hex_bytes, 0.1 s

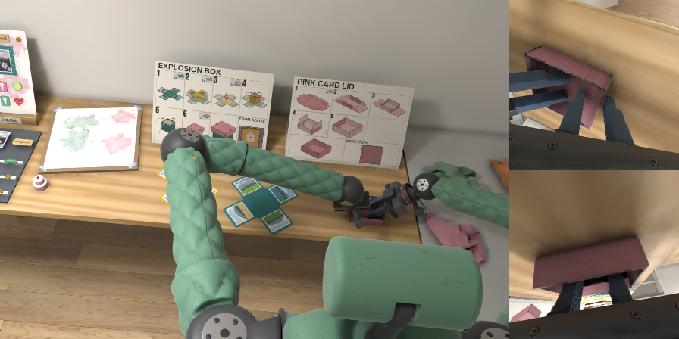R 473 1296 973, -67 74 7, -9 0 -100, 30. L 408 1276 954, 31 89 33, -95 30 9, 26. Base. Camera 1314, 5 75 66, 100 -6 0

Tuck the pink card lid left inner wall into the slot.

800800800800800800BA28187F881173A78C84EC37800800800
